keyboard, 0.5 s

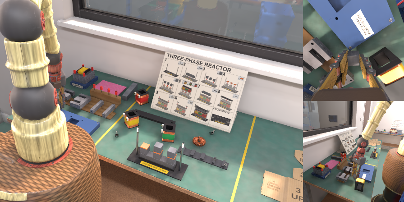R -418 830 1174, -8 99 13, -85 0 -52, 29. Base. Camera 878, 3 56 83, 100 -6 0

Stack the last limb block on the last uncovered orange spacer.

> d76 r58 s53 q6 x29
